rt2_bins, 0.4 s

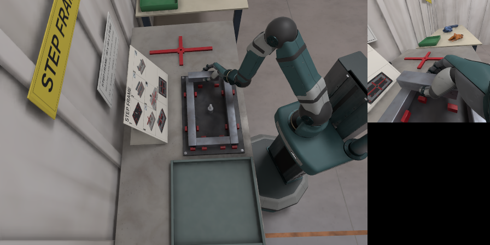R 336 -452 944, 74 -25 -62, -32 -95 0, 34, tips 15 24 124, 20 73 125, 4 74 125. Base. Camera 627 276 2040, -8 -42 -90, -94 33 -7

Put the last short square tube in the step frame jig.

0 110 129 127 128 129 121 203 128 128 128 128 128 128 128 128 128 128 128 128
